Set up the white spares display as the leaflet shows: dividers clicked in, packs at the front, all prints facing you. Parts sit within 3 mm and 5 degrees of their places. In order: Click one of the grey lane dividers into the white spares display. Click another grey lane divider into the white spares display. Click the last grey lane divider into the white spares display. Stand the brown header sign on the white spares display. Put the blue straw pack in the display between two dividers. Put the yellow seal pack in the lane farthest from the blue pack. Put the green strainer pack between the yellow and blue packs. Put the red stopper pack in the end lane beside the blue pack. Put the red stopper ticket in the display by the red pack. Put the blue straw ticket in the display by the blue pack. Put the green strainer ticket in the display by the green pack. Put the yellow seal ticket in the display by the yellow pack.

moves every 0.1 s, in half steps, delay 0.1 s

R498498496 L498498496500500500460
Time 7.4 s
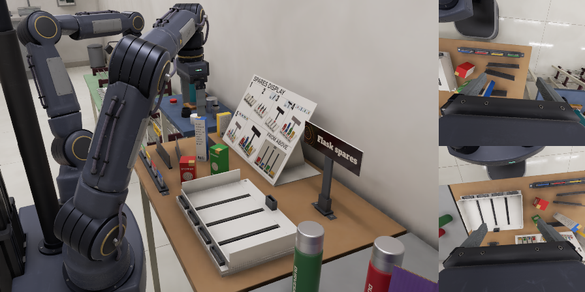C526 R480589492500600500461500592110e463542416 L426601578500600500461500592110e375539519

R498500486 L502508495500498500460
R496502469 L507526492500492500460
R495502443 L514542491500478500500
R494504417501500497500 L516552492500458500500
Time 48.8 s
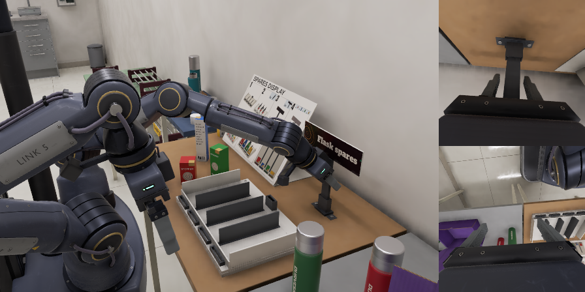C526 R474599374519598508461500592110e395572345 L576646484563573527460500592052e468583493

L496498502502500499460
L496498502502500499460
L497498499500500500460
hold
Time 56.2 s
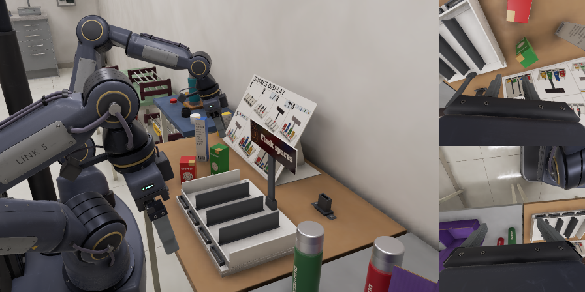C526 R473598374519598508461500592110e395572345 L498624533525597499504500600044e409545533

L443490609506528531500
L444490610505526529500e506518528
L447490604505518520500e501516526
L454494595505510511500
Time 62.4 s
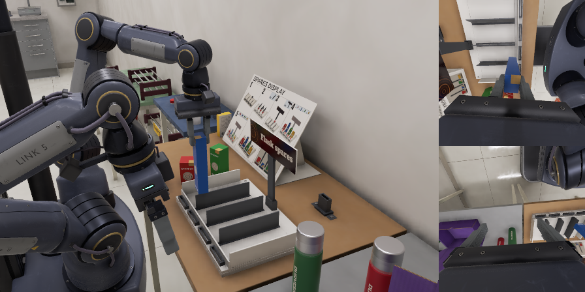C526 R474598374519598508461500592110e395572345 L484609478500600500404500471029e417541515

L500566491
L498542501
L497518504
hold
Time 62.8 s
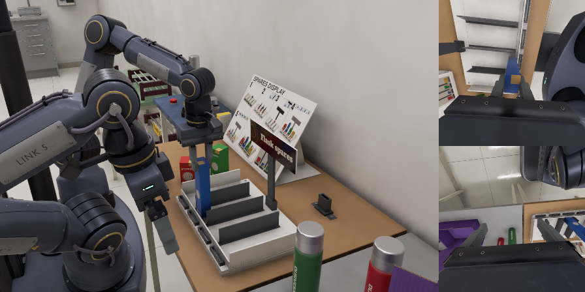C526 R474599374519598508461500592110e395572345 L485625472500600501408500460029e423542513

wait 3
L499500503
hold
L497498504
L497498504
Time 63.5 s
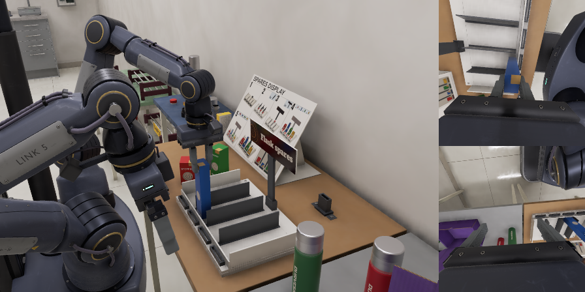C526 R474599374519598508461500592110e395572345 L485626473500600501408500460029e423543513

hold
hold
L497502499497500499500
L496506500
L496506500
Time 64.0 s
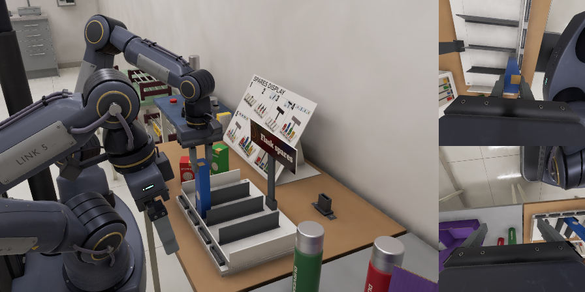C526 R474599374519598508461500592110e395572345 L485626473500600500408500460029e422542513

L498504501
L498502501
L498502501498500501513
hold
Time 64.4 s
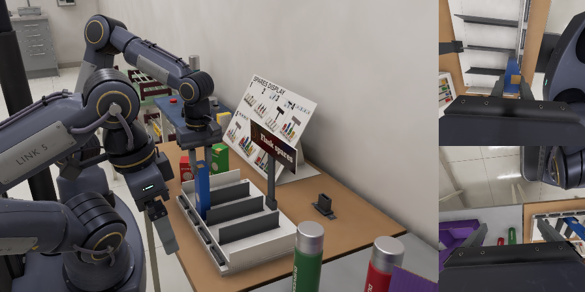C526 R474599374519598508461500592110e395572345 L484628473500600500408500460029e422542513

hold
L498500501
hold
hold
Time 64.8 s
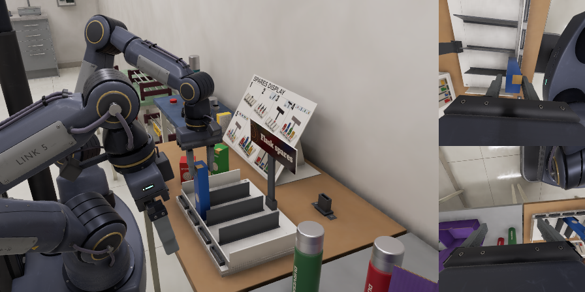C526 R474599374519598508461500592110e395572345 L484628473500600499408500460042e423543514

hold
hold
L498480501
L497464504
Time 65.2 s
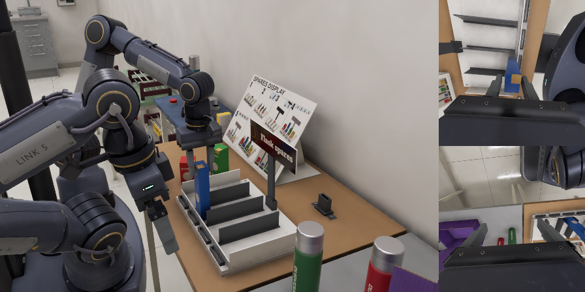C526 R474599374519598508461500592110e395572345 L484628473500600499408500460042e423543514

L494464511
L492472526
L490490553
L490506582500500500531
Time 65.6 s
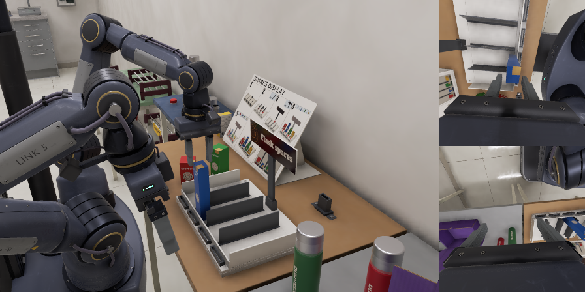C526 R474599374519598508461500592110e395572345 L483621475500600499408500460042e419542515

L502516603
L515516612
L522516618
L527514620
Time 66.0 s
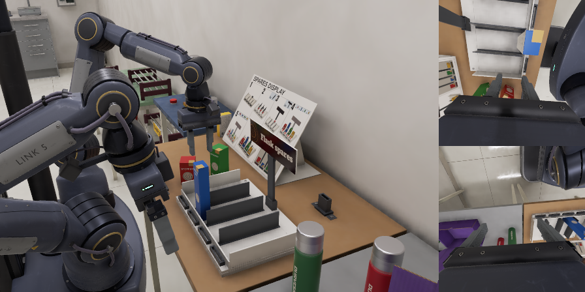C526 R473598374519598508461500592110e395572345 L484623496500600499408499460042e414542522

L528514615
L525518614
L525520619
L522520618
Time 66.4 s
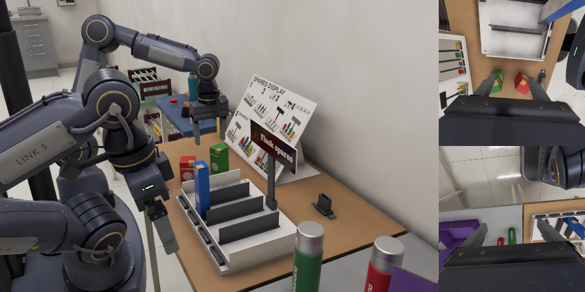C526 R474598374519598508461500592110e395572345 L489626518500600498408499460073e416544527

L519522617e522526538
L515526612
L514526604
L509522591
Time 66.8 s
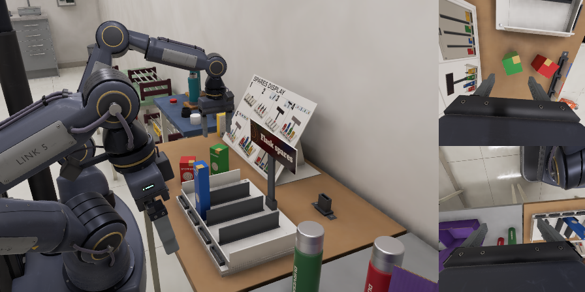C526 R474598374519598508461500592110e395572345 L495632547500600498408499461073e421550535

L505516562
L502510537
L500502518
hold
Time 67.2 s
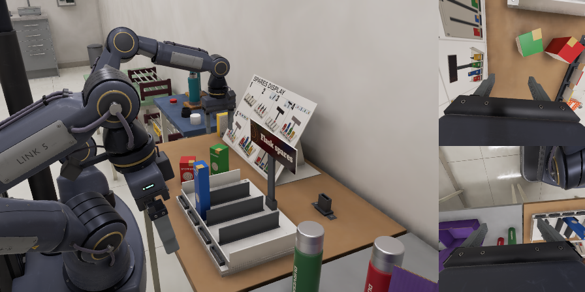C526 R474598374519598508461500592110e395572345 L497636562500600499408499460073e425554540

L499498498
hold
hold
hold
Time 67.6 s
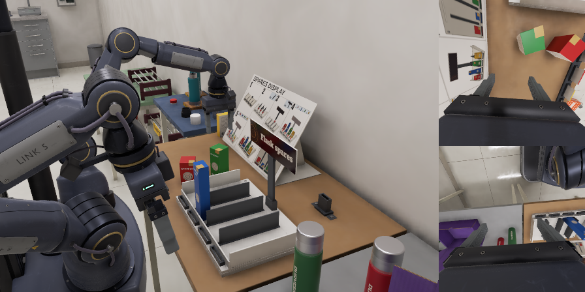C526 R474598374519598508461500592110e395572345 L497636562500600499408499460073e425555540

hold
L498498496
hold
hold
hold
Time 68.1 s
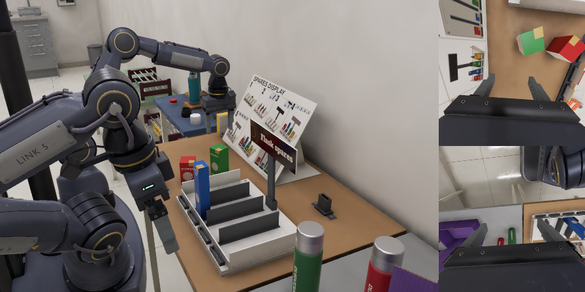C526 R474598374519598508461500592110e395572345 L497636562500600499408500460073e425554540

B502504500
B506515500
B512529501
B517542501
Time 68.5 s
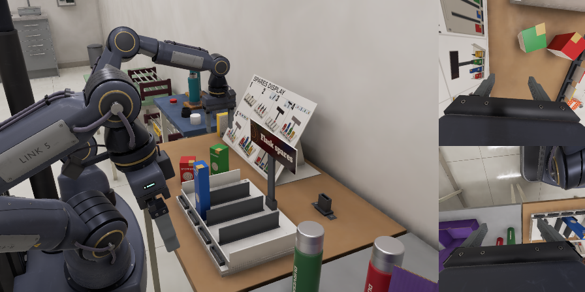C526 R474599378519598509461499592110e395572348 L497636565500600499408500460073e425554542

B520547501
B519547501
B516539501
B511526501
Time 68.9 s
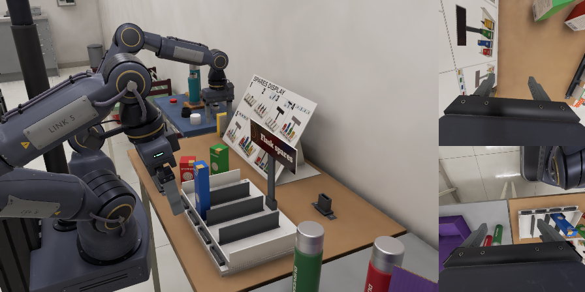C526 R474598401519598508460500592110e395572369 L496636588500600499408499460073e425554563

B505512500
hold
L499496494
hold
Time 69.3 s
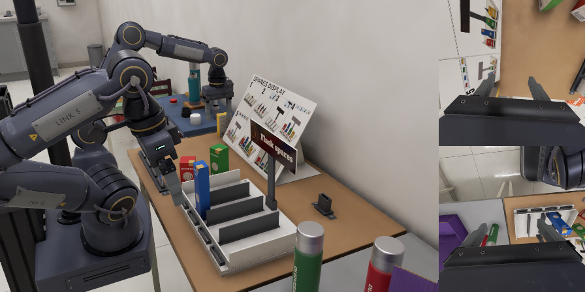C526 R473599405519598508461500592110e395572376 L496636593500600499408500460073e424554571

hold
hold
hold
hold
L499498521
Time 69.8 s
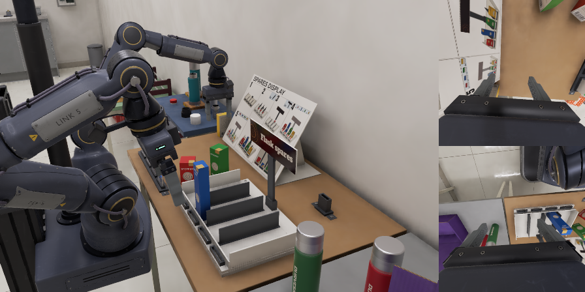C526 R473598406519598508460500592110e395572376 L496636593500600499408499460073e425555571

L501500544
L504500573500498500500
L506500599
L512502609502496499500
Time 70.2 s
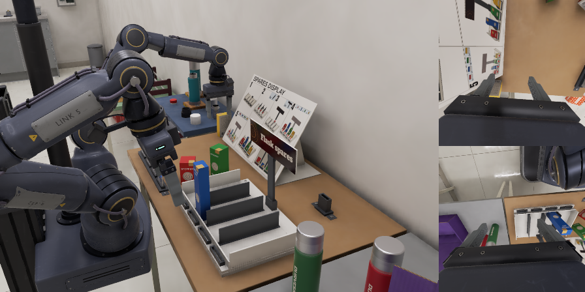C526 R473598406519598508460500592110e395572376 L496636600500600499408499460073e427558574

L517508607502496499500
L517514578502496499500
L514518549
L509514524
